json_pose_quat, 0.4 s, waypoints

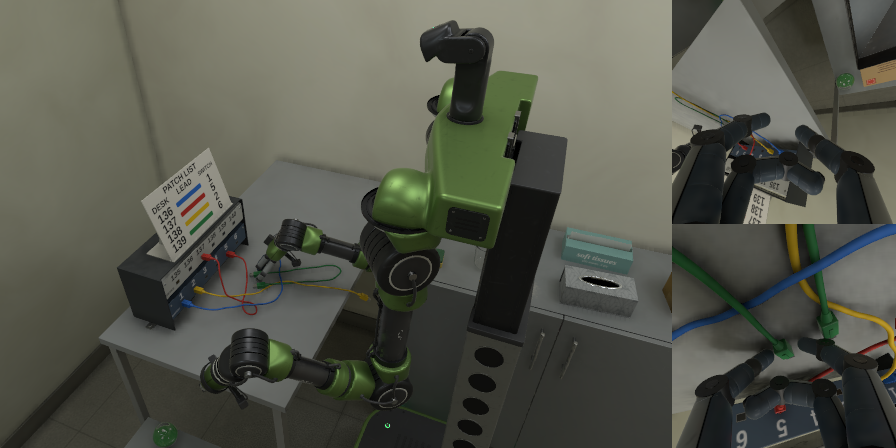R 597 -82 920, 53 26 -81, -21 96 17, 3, tips 0 -19 146, 12 23 146, -12 -22 97. L 431 344 1019, 35 -50 -79, 57 78 -24, 5, tips 0 21 146, 12 -23 146, -12 22 97. Base. Camera -89 918 1998, 31 -74 -60, -92 -39 0
{"right": {"position": [0.597, -0.082, 0.920], "rotation": [0.291, -0.076, 0.947, 0.112], "gripper": 0.003, "thumb": [0.000, -0.019, 0.146], "index": [0.012, 0.023, 0.146], "middle": [-0.012, -0.022, 0.097]}, "left": {"position": [0.431, 0.344, 1.019], "rotation": [0.252, 0.259, 0.910, -0.204], "gripper": 0.005, "thumb": [0.000, 0.021, 0.146], "index": [0.012, -0.023, 0.146], "middle": [-0.012, 0.022, 0.097]}, "base": [0.000, 0.000, 0.000]}

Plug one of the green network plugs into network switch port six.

{"right": {"position": [0.601, -0.079, 0.918], "rotation": [0.290, -0.077, 0.947, 0.113], "gripper": 0.009, "thumb": [0.000, -0.026, 0.146], "middle": [-0.012, -0.021, 0.097]}, "left": {"gripper": 0.004, "index": [0.012, -0.024, 0.146], "middle": [-0.012, 0.022, 0.098]}}
